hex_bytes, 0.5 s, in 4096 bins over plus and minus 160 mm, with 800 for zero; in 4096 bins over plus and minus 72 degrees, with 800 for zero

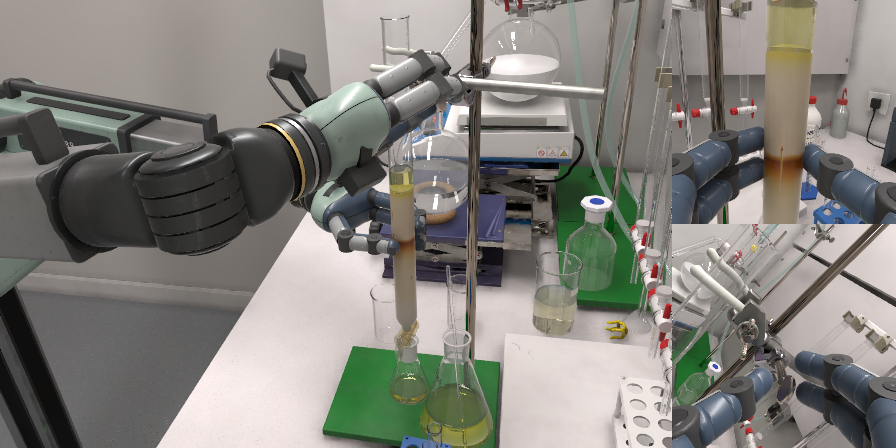R 70 171 526, 73 0 69, 46 -74 -49, 14, tips 0 -16 146, 12 15 146, -12 15 147. L 43 362 610, 57 0 -82, -82 0 -57, 21, tips 0 19 145, 12 -19 146, -12 -19 146. Camera 607, -4 48 88, 100 9 0

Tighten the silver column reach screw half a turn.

800800801800800800FFF8008618008007AF8018007A48018007FF7FF800800800F36800800800800800800800800800
